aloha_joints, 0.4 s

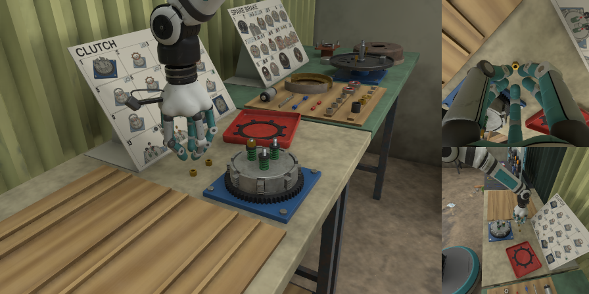R joints 0 60 69 0 51 101, 724 4 62, 0 0 -100, -18 -98 0, 23, tips 0 -20 147, 19 -6 146, 12 16 147, -12 16 146, -19 -6 146. Torso joints 733. Camera 331 532 398, 46 -76 -45, -87 -49 -6
[-0.006, 1.050, 1.209, -0.003, 0.884, 1.755, 0.15, 0.000, -0.020, 0.147, 0.019, -0.006, 0.146, 0.012, 0.016, 0.147, -0.012, 0.016, 0.146, -0.019, -0.006, 0.146, 0.733]

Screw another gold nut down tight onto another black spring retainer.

[-0.004, 1.055, 1.210, 0.004, 0.875, 1.747, 0.15, 0.000, -0.019, 0.147, 0.019, -0.006, 0.146, 0.011, 0.016, 0.147, -0.012, 0.015, 0.147, -0.019, -0.006, 0.147, 0.733]
